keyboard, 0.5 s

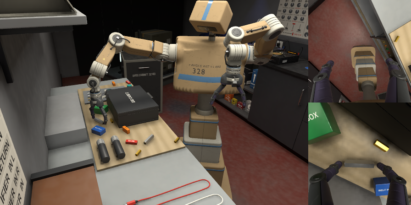R -322 651 1095, 0 100 -1, 79 0 -62, 88, tips 0 -53 146, 0 52 147. L 340 457 913, 0 100 0, -99 0 14, 126, tips 0 75 146, 0 -74 147. Base. Camera 686, 0 45 90, 100 1 0

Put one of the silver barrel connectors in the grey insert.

R> x18 thumb 0 7 0 index 0 -11 0
